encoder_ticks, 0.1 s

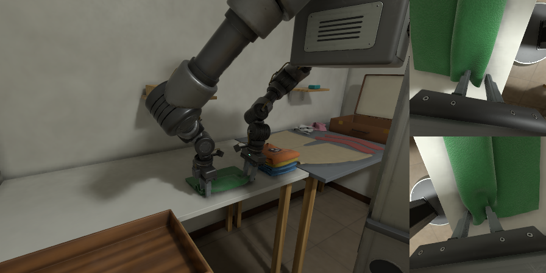R joints 53 14 -113 85 -45 -37 80, 376 -94 789, 11 8 -99, 95 -30 9, 36. L joints 40 20 -80 73 -54 -36 15, 435 124 786, 6 -13 -99, -95 31 -10, 33. Torso joints 944. Base. Camera -75 661 1234, 66 -69 -29, -72 -69 0
2648,2212,757,3016,1541,1626,2955,36,2506,2275,1132,2879,1439,1638,2220,33,944,0,0,2048

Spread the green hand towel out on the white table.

2646,2205,747,3034,1533,1608,2986,54,2495,2290,1132,2913,1435,1623,2232,54,945,0,0,2048
